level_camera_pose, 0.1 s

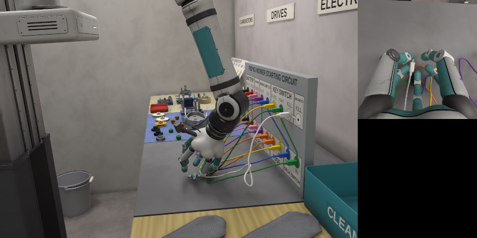R 19 380 871, -43 82 38, 82 18 55, 38, tips 0 -27 147, 26 -8 147, 16 22 147, -16 22 147, -26 -8 147. Base. Camera 416, -2 25 97, 100 6 0
R505595468457582538582518555038t500500500i500500500m500500500r500500500l500500500 B500500500

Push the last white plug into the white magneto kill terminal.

R505597468457582538582518554038m500500501r499500500
